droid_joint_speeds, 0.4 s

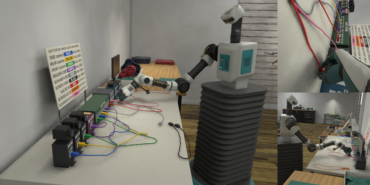R joints 39 11 72 15 -53 -63, 696 -344 813, 46 -48 -75, 72 69 0, 5, tips 15 33 124, 15 62 126, 6 43 74, -10 40 66, -21 39 60. Torso joints 283. Base. Camera 1192 1078 1325, -39 -87 -28, -92 40 2

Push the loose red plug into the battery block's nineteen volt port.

[0.00, 0.00, 0.00, 0.00, 0.00, 0.00, 1.00, 0.002, 0.015, -0.003, 0.003, -0.018, -0.004, 0.000, 0.000, 0.000, 0.000, 0.000, 0.000, 0.000, 0.000, 0.000, 0.000, 0.000, 0.000, 0.000]
